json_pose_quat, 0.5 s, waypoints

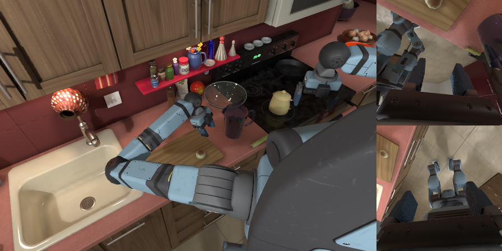R 433 16 501, 0 0 -100, 0 -100 0, 94. L 477 377 236, -1 -39 -92, 93 -34 13, 50. Camera -252 268 1036, 66 18 -72, 23 -97 -3
{"right": {"position": [0.433, 0.016, 0.501], "rotation": [0.000, 1.000, 0.000, 0.000], "gripper": 0.094}, "left": {"position": [0.477, 0.377, 0.236], "rotation": [0.162, 0.811, 0.550, -0.116], "gripper": 0.050}}

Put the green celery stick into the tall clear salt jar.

{"right": {"position": [0.432, 0.016, 0.501]}, "left": {"position": [0.528, 0.252, 0.172], "rotation": [0.271, 0.604, 0.731, -0.162]}}
